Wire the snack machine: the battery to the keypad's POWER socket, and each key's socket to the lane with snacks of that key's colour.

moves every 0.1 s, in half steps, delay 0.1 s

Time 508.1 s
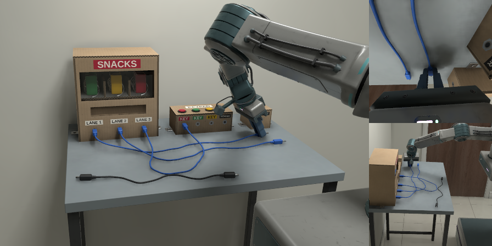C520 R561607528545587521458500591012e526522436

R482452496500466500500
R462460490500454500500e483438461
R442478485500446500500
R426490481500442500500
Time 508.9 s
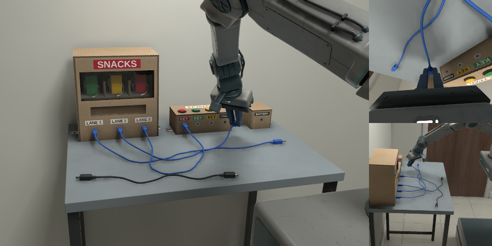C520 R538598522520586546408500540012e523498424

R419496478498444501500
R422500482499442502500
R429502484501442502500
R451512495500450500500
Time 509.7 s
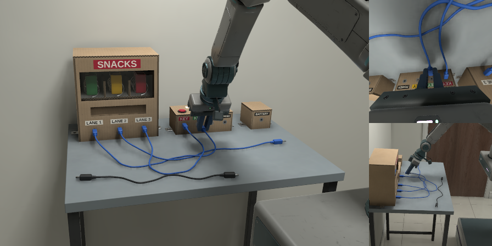C520 R515602518486587548404500473012e541486432

hold
hold
hold
R499498511502500499500
R497498519
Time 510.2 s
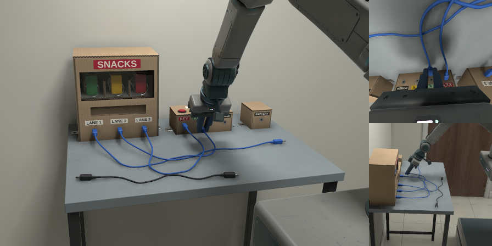C520 R514602518486587548404499472012e543487434

R498500521
R496500518
R497500513
R497500513
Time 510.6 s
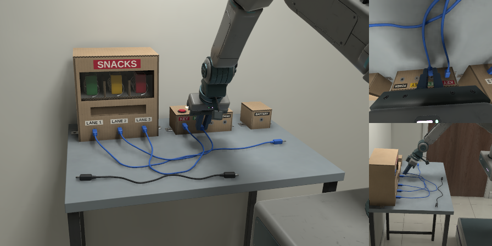C520 R513602523486587548404500472012e542490435

R497500513
R497500511
hold
hold
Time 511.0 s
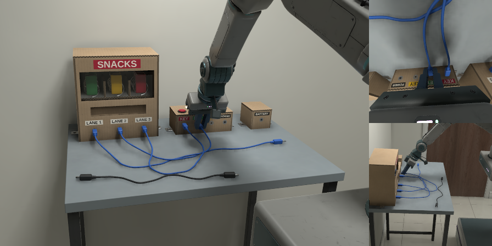C520 R513602525486587548404500472012e542491436

hold
R499500511
R496500518
R496500522
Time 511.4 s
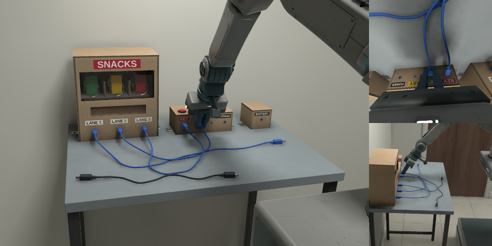C520 R512602526486587548404500472012e542492437

R494500522
R496500518
hold
hold
R498500507
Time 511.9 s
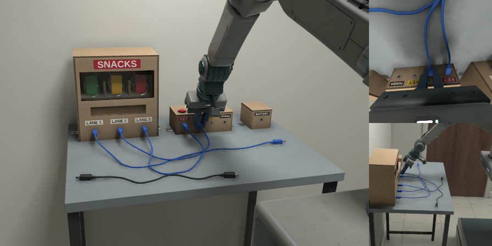C520 R512602527486587547404500472012e542493437

R501500498
R501500496
hold
hold
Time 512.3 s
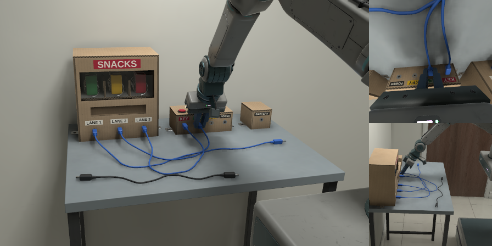C520 R512602527486586548404500472012e542492437

R503500497500500500520
hold
hold
hold
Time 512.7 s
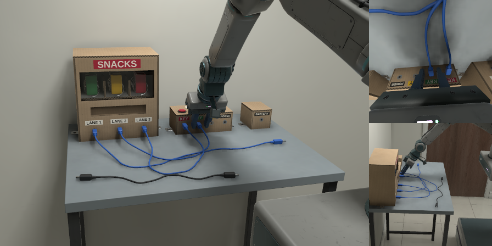C520 R513602526486586548404500472032e542492437

hold
hold
R503490495500502500500
R505480488500506500500
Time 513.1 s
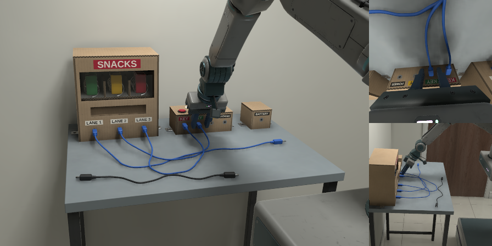C520 R513602526486586548404500473032e542491436

R516470481500520500500
R531468477500536500500
R549478481500548500500
R569490485499556498500
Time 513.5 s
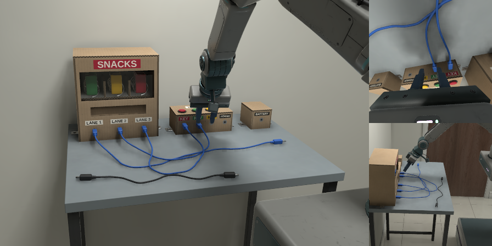C520 R519596521497586550400499496032e534487427

R580498490499558498500
R580500490500558500500
R582502490500560500500
R582504490499560498500
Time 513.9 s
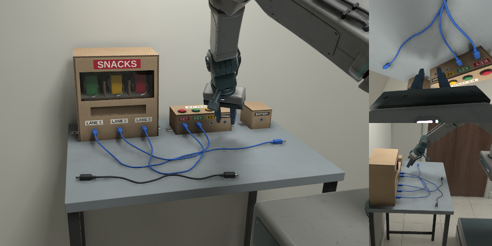C520 R534596520516587547406499534032e526491422

R582504490499558498500
R582502488500558500500
R582502488500558500500
R580502489499558498500
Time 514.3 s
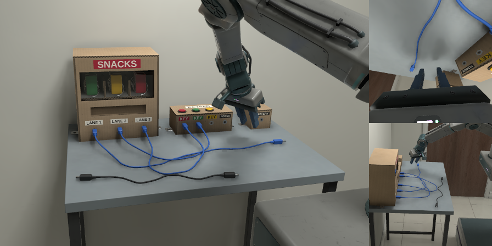C520 R552596517535587535430499571032e521500422

R578502489499558498500
R573502488500554500500
R556502491500540500500
R538502494500524500500
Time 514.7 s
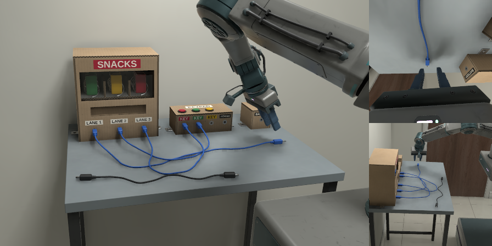C520 R570597515547587517467500594032e522509428

R515500496500512500500
R506500498e496512501
Re496508499
hold
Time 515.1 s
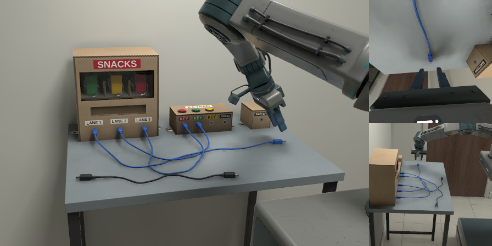C520 R572597514548587514472500596032e522511429

R500502500
R500516500
R500532500500502500500
R501542502
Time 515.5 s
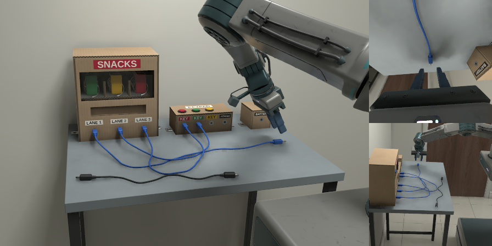C520 R572599514548587514472500596032e522511429

R501544502500502500500
R500532500
R499518498500502500500
R500506500
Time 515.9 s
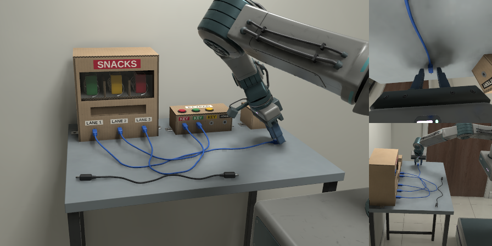C520 R572607514548587513474500596032e522517431

R500502500
hold
R500500500500500500468
hold
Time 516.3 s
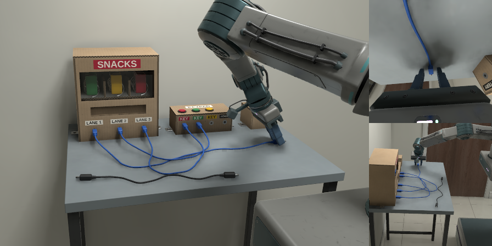C520 R572608514548587513474500597031e522517431

hold
hold
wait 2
R500486500500496500500
R500470500500490500500
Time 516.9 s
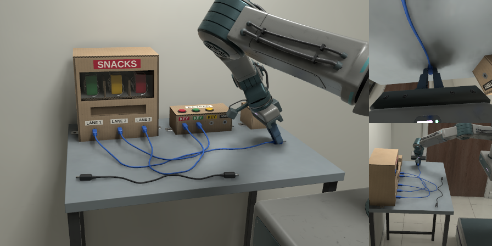C520 R572607515548587513473500596012e522517431

R492456502500476500500
R478454504500460500500
R456466506500448500500
R439482506500440500500
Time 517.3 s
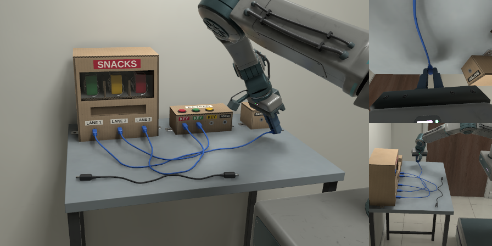C520 R568599515544587524453500588012e522508428

R428492509500438500500
R425494508500438500500
R424496508501438502500
R423498507501436502500
